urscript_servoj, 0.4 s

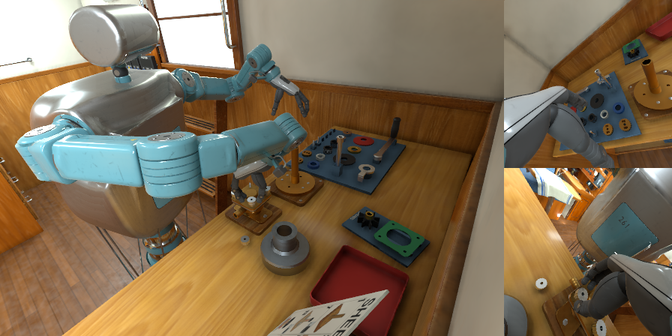R joints 103 9 -103 75 -49 95 64, 412 -33 947, 1 0 -100, -100 1 -1, 31, tips 15 24 124, 24 70 125, 6 70 125. L joints 35 66 -1 130 64 -96 36, 441 356 1041, 0 0 -100, -100 0 0, 96, tips 15 12 123, 21 -106 124, 4 -106 125. Torso joints 277. Base. Camera 630 -548 1397, -31 78 -54, 95 31 -9
servoj([1.7989, 0.1486, -1.8031, 1.3159, -0.8602, 1.6508, 1.1210]) # right
rq_move(171) # right
set_thumb([0.015, 0.024, 0.124]) # right
set_index([0.024, 0.070, 0.125]) # right
set_middle([0.006, 0.070, 0.125]) # right
servoj([0.6170, 1.1573, -0.0225, 2.2639, 1.1223, -1.6682, 0.6365]) # left
rq_move(0) # left
set_thumb([0.015, 0.012, 0.123]) # left
set_index([0.021, -0.106, 0.124]) # left
set_middle([0.004, -0.106, 0.125]) # left
set_torso([0.277])
set_base([0.000, 0.000, 0.0000])

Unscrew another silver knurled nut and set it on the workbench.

servoj([1.8341, 0.4408, -1.8443, 1.6438, -0.8512, 1.0880, 1.8360]) # right
rq_move(187) # right
set_thumb([0.015, 0.029, 0.124]) # right
set_index([0.024, 0.066, 0.125]) # right
set_middle([0.006, 0.066, 0.125]) # right
servoj([0.6162, 1.1578, -0.0218, 2.2639, 1.1224, -1.6681, 0.6362]) # left
